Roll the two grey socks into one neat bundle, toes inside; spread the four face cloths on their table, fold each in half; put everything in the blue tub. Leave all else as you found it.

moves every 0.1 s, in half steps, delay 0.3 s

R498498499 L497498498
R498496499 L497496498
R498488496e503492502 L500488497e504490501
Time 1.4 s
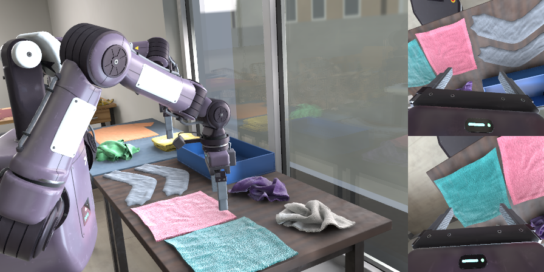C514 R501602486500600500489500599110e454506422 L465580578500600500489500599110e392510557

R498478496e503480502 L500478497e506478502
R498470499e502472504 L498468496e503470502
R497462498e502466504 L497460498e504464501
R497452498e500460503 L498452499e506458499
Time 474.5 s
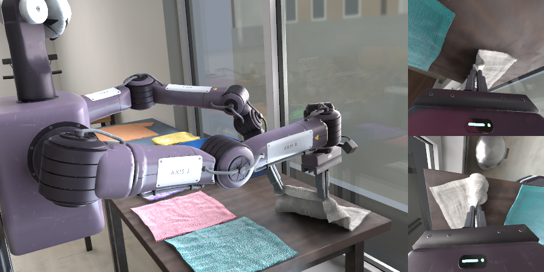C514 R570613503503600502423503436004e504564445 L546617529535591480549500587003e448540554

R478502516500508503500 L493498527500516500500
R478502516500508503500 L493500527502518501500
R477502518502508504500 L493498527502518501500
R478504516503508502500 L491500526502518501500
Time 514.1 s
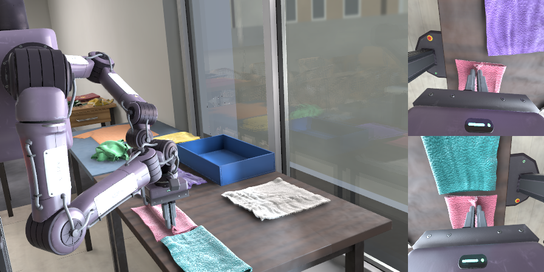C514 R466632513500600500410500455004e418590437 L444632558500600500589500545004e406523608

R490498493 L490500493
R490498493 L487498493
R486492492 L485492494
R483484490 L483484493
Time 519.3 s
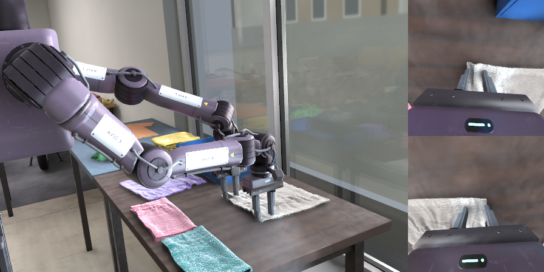C514 R533636526500600500410500455031e461571471 L512635567501600500590499545028e441535556

R492500497500500500490 L485500497500500500490e500506503
R496500499500500500490 L490498497500500500490e502506494
L491500499500500500492e504508491
R498500499500500500491 L493500500500500500490e504506491
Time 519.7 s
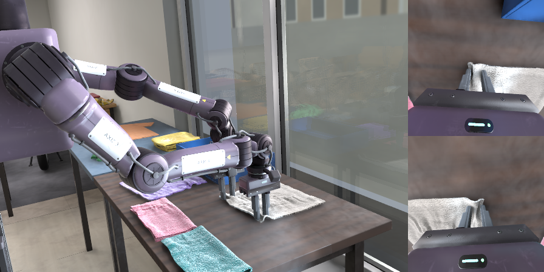C514 R531635525500600500411500455019e459573470 L509635566501600500590499544018e440533562

R498500499500500500492 L493500500500500500490e504506491
R498500499500500500495 L494498498500500500494e503508490
L494500498500500500495e500508490
Le503504490
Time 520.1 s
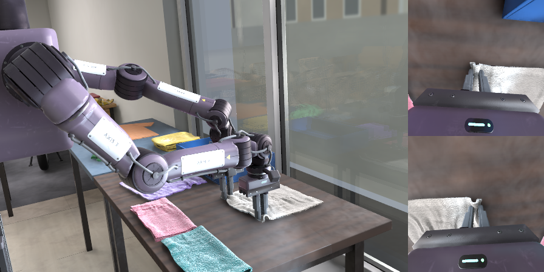C514 R531636525500600500411500455007e458573470 L509635566501600500590499544011e440533563

hold
hold
R498500499500500500490
hold
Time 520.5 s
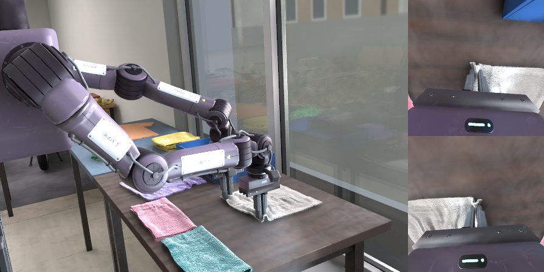C514 R531635525500600500411500455005e459573470 L509635566500600500590499544007e440533563

hold
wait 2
R491494496 L485494497
R483488493 L480488493
R479486492 L476486492
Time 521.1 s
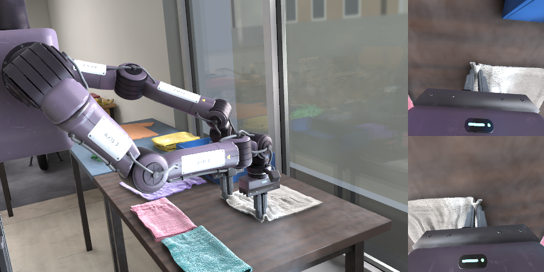C514 R531635525500600500411500455004e459573470 L509635566501600500590499544008e440533563

R477488491 L473486490
R469492488 L465490490
R462496487 L461496489
R453498486 L453498486
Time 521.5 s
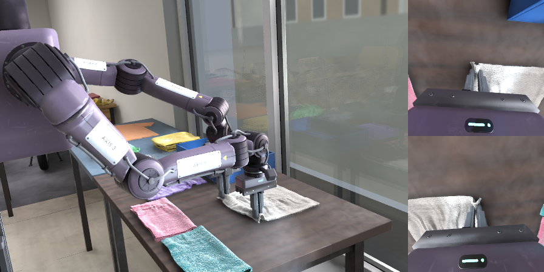C514 R528634524500600500410500455004e456576468 L505634564500600500590499544008e439530569

R447498484 L447498484
R441498482 L443496483
R439498483 L440496484
R439500483 L440498484
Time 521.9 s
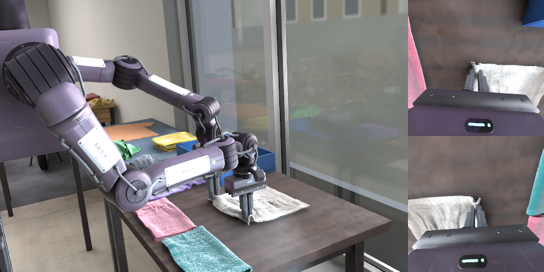C514 R519633521500600500411500455004e449581464 L497633562501600500590499544008e435527579

R443500483 L443500483499500502500
R449498485 L449500485
R455498487 L455500487
R462500487 L464498489
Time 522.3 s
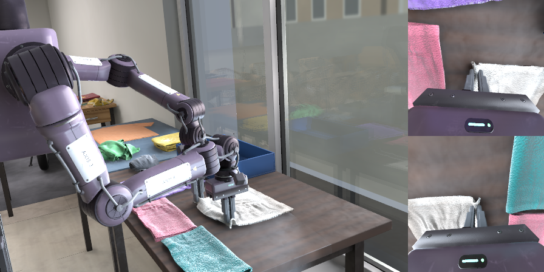C514 R506633517500600500410501455004e439586458 L484633558501600500590499544008e428526589

R470500490 L471498492e494494508
R483500493 L484498495
hold
hold
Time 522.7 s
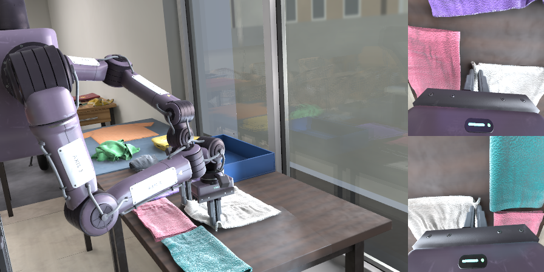C514 R497633515500600500411500455004e432588452 L476633556500600500590500544008e424526594

hold
hold
hold
L500500497
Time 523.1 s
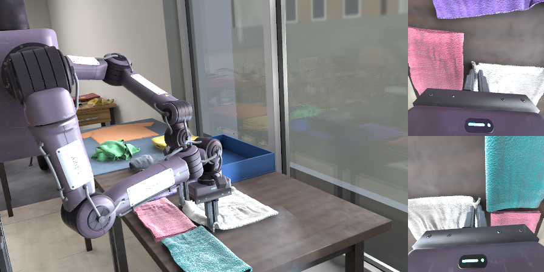C514 R496633514500600500411500455004e430589451 L474633555500600500590500545008e423525594

L502500497
hold
L500500500
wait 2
R506488502 L506488502
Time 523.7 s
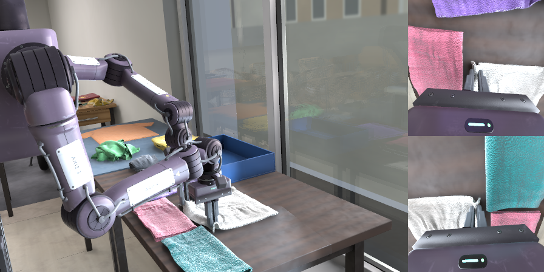C514 R496633514500600500411500455004e430589451 L474633555500600500590500544008e424525594

R514478505 L514478505
R519474509 L519474509
R522476511 L520474510
R525472510 L523472509
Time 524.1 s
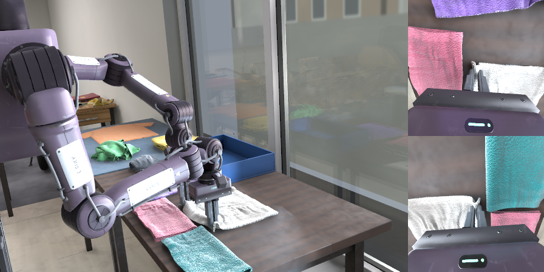C514 R496633514500600500411500455004e431589452 L474633555500600500590500544008e424525594

R526470512 L525470510
R528472513 L529470511
R531474512 L531474512
R532476514 L529478514
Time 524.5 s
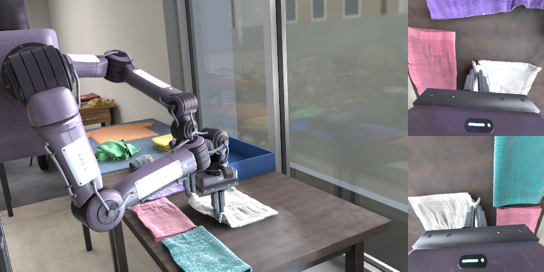C514 R501627516500600500410500455004e435587456 L480627558500600500590500545008e425522593

R531480515 L529480514
R531484515 L531484515501500498500
R532488514 L532488514
R534496515 L532496514
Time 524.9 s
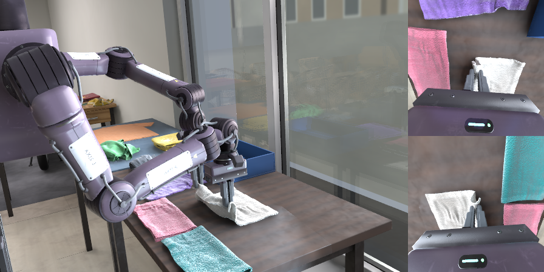C514 R508621520500600500410500455004e441585461 L487621561500600500590500544008e427520591

R534504515 L531504515
R532510514 L529512514
R531514512 L529514511
R528516513 L526516512
